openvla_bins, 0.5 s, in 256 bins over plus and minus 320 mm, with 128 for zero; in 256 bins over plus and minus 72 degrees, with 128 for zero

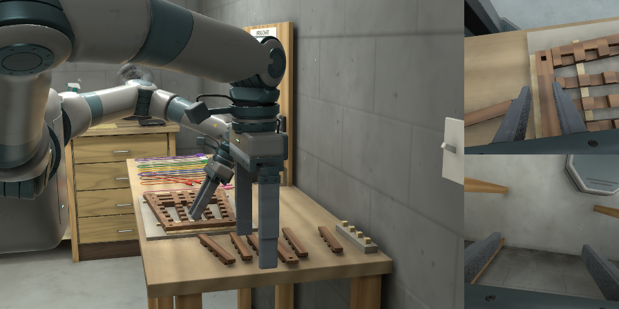R 33 127 835, 1 98 19, -21 -19 96, 128. L -108 171 1662, -47 88 4, -24 -18 96, 35. Base. Camera 550, -1 -98 -19

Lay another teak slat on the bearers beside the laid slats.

128 128 128 128 128 128 255 138 128 99 127 77 118 69 128 128 128
